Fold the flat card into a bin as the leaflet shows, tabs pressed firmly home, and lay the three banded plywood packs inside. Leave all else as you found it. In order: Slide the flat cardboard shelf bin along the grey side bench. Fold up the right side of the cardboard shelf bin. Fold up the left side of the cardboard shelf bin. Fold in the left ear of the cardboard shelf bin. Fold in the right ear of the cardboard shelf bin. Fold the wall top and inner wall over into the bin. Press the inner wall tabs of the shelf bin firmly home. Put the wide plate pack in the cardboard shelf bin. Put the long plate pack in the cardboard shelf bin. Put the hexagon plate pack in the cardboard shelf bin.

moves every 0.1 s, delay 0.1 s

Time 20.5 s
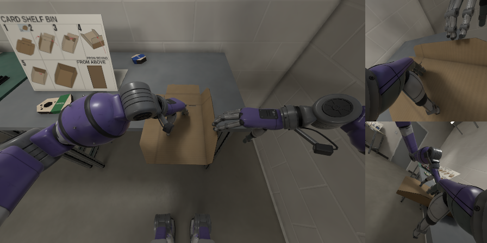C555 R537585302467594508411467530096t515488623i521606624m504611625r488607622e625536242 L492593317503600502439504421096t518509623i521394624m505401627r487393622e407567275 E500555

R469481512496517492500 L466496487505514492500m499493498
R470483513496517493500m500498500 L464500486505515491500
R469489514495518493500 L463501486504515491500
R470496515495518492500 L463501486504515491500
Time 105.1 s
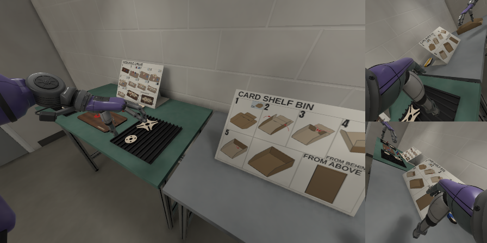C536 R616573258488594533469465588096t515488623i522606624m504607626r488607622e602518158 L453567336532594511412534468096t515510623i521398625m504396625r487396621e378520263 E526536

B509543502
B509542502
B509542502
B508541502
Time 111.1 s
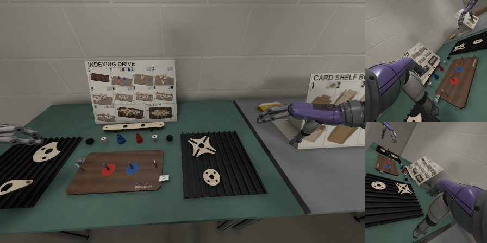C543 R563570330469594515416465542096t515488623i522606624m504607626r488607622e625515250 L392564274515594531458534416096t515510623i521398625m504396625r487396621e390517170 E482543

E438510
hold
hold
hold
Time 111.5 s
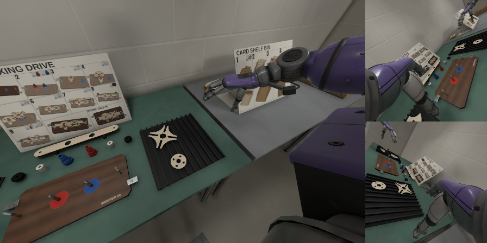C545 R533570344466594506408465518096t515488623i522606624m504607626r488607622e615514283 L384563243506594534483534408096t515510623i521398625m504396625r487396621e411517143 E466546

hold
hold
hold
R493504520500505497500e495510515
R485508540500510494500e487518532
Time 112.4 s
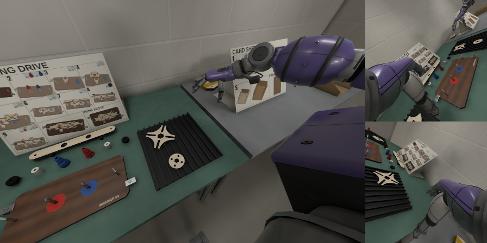C545 R524575368480597511409477534096t515488623i522606624m504607626r488607622e605529302 L384563242506594534483534408096t515510623i521398625m504396625r487396621e411517142 E466546

R482510550501513492500
R484509551502513492500
R487509551502513491500
R491509552502514491500
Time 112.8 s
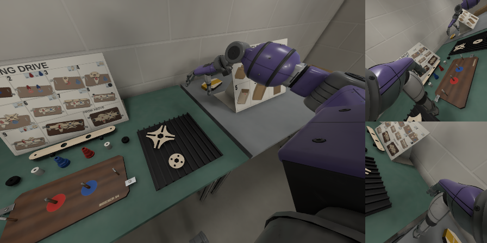C545 R518579389494599514415487551096t515488623i522606624m504607626r488607622e588544315 L384563242506594534483534408096t515510623i521398625m504396625r487396621e411516142 E466546

R497509547505515492500
R502508542509516493500
R507506538513517494500
R510506534515518495500
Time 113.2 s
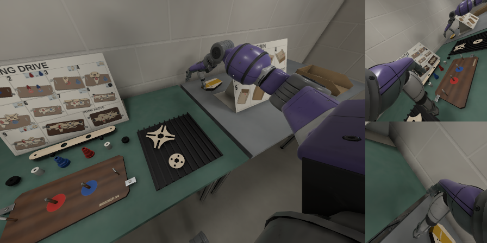C546 R518583408507597524427489567096t515488623i522606624m504607626r488607622e576547322 L384563242506594534483534408096t515510623i521398625m504396625r487396621e411516142 E466546

R513506532517518496500
R516506531517518496500
R518505531517518496500
R520505531517518496500
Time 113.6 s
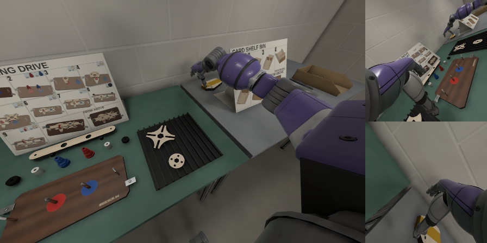C545 R525585422521589541446475580096t515488623i521606624m504607626r488607622e572551322 L384563242506594534483534408096t515510623i521398625m504396625r487396621e411517142 E466546

R520505531517518496500
R521505531517518496500
R521506531517518495500
R519506529516517495500
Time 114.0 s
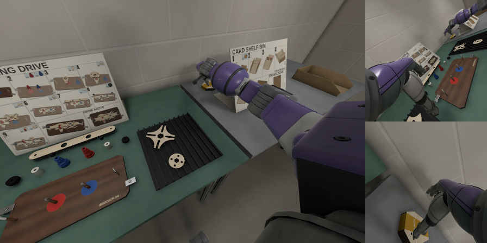C545 R534587436538576553466458584096t515488623i521606624m504607626r488607622e561556324 L384563242506594534483534408096t515510623i521398625m504396625r487396621e411517142 E466546

R511503518510511497500
hold
hold
R501500500
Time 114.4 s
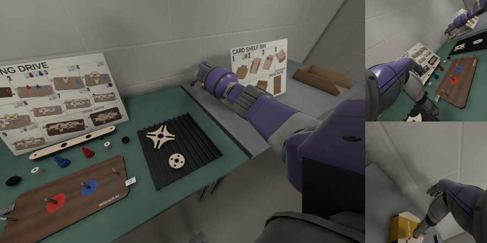C545 R537587440545570555473452583096t515488623i521606624m504607626r488607622e554557325 L384563242506594534483534408096t515510623i521398625m504396625r487396621e411517142 E466546

hold
R500501501
R500507502
R500514503
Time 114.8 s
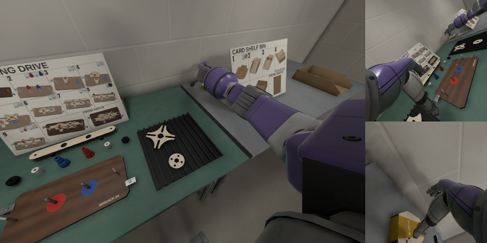C545 R538589441545570555473452583096t515488623i521606624m504607626r488607622e553557325 L384563242506594534483534408096t515510623i521398625m504396625r487396621e411517142 E466546

R499514503
R499511501
R501507500
hold
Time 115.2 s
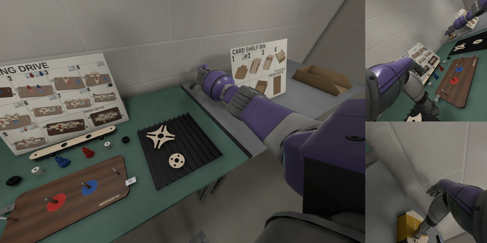C545 R537592441545570555473452583096t511489623i521606624m504607626r488607622e549558326 L384563242506594534483534408096t515510623i521398625m504396625r487396621e412517142 E466546

Rt506499500
R502505501501500500500
Rt508498500
Rt509498500
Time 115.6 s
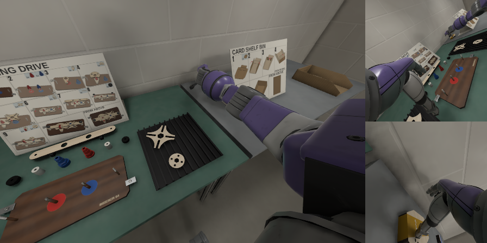C545 R537592442546570555472453584096t511489623i521606624m504607626r488607622e549558326 L384563242506594534483534408096t515510623i521398625m504396625r487396621e411517142 E466546

Rt510498500
Rt511497500
Rt511497499
R498504498t512497499
R493504495500498501500
R485504492498497502500e510502498
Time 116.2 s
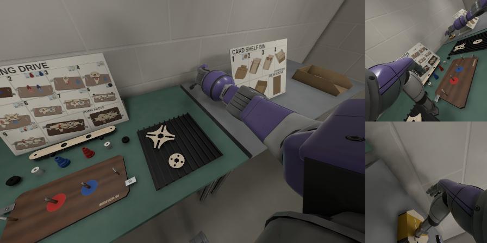C545 R536592441545570555471453584096t512490623i521606624m504607626r488607622e550558325 L384563242506594534483534408096t515510623i521398625m504396625r487396621e411517142 E466546

R479505489496496502500t512496499
R476505487496496502500t513495498
R475505486496495502500t512496498
R475506486495495503500t510496498
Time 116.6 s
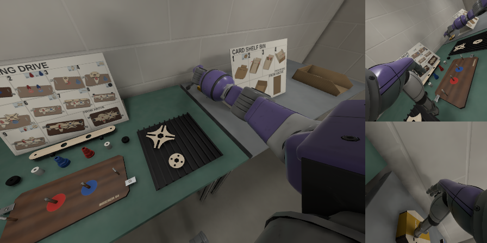C545 R527592435541574553466458584096t515489623i521606624m504607626r488607622e553558325 L384563242506594534483534408096t515510623i521398625m504396625r487396621e411517142 E466546

R474506485495495503500
R475506485496496502500t504497499
R474506486496496502500t505497499
R476506487496496502500t504498499
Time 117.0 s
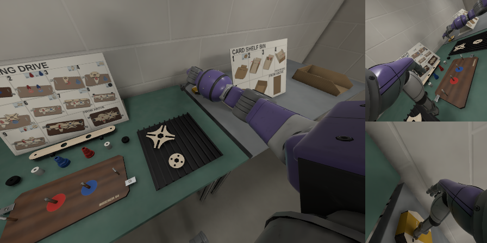C545 R516593429536579550461463585096t513488622i521606624m504607626r488607622e554559324 L384563242506594534483534408096t515510623i521398625m504396625r487396621e411517142 E466546

R481504489496496502500t503498499
R487504493t505499500
hold
R498502499500500501500t505500500
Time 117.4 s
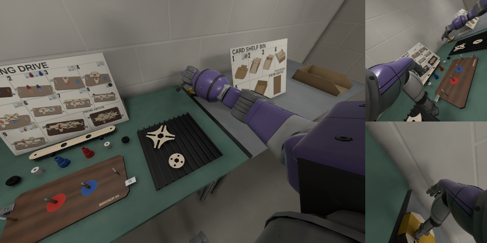C545 R511594426533581549458466584096t511487621i521606624m504607626r488607622e553560324 L384563242506594534483534408096t515510623i521398625m504396625r487396621e411516142 E466546

Rt507501500
Rt507501500
R501496499500500501500t506502501
R503486499499499501500t503502501
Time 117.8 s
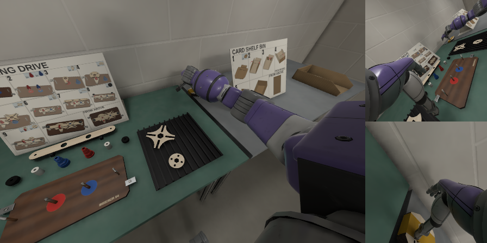C545 R511593426532582548458467585096t515487621i521606624m504607626r488607622e553560324 L384563242506594534483534408096t515510623i521398625m504396625r487396621e411516142 E466546

R509485498495498500500t502502501
R515494496489497499500t497500501
R519503495486496499500
R521506495485495499500t499499501
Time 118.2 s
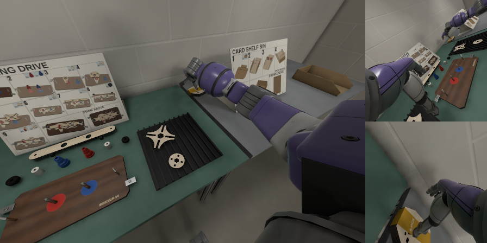C545 R516591424532587538454479586096t515488623i521606624m504607626r488607622e557556325 L384563242506594534483534408096t515510623i521398625m504396625r487396621e411516142 E466546

R521507494485495499500
R521507494484495499500
R516504496488496499500
R507502498
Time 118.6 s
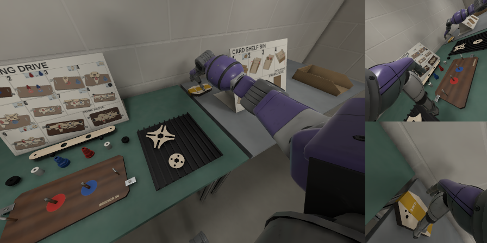C545 R524594421531593522448497585096t515488623i521606624m504607626r488607622e559552326 L384563242506594534483534408096t515510623i521398625m504396625r487396621e411516142 E466546

hold
hold
R500501500
R502510499
R504519498e504504498
